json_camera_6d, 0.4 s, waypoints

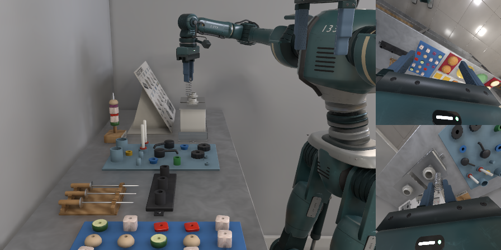R 2 -181 1453, 0 96 28, -42 25 -87, 23. L 234 -142 671, 0 96 27, 28 26 -92, 110. Base. Camera 1341, 0 -96 -27
{"right": {"position": [0.002, -0.181, 1.453], "rotation": [0.905, 0.114, -0.409, -0.424, 0.253, -0.869], "gripper": 0.023}, "left": {"position": [0.234, -0.142, 0.671], "rotation": [0.961, -0.078, 0.265, 0.276, 0.263, -0.924], "gripper": 0.110}, "base": [0.000, 0.000, 0.000]}

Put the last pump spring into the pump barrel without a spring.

{"right": {"position": [0.004, -0.174, 1.459], "rotation": [0.906, 0.113, -0.409, -0.424, 0.257, -0.868], "gripper": 0.019}, "left": {"position": [0.234, -0.142, 0.671], "rotation": [0.961, -0.078, 0.265, 0.276, 0.262, -0.925], "gripper": 0.110}, "base": [0.000, 0.000, 0.000]}
